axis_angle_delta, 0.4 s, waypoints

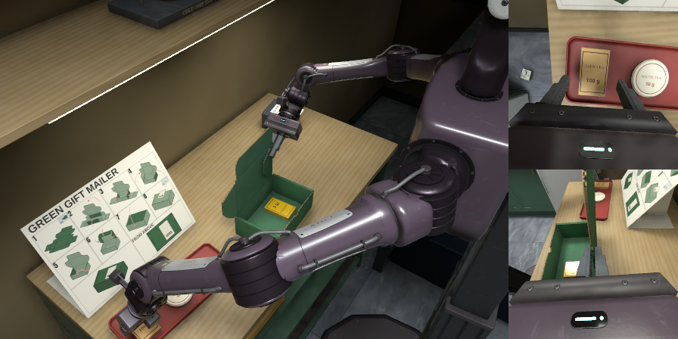R 547 -128 189, 0 86 -52, 100 0 0, 5. L 591 466 69, 35 -8 -93, -21 -98 0, 81. Base. Camera 64 793 1076, 37 -63 -68, -87 -50 -1

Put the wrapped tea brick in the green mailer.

right position: 0.1 -0.1 0.0; rotation: 0.84 0.47 0.27 0.2; gripper: 0.0
left position: 1.3 -0.7 -4.4; rotation: 0.45 -0.41 0.79 0.5; gripper: 3.8
base: 0.0 0.0 0.0
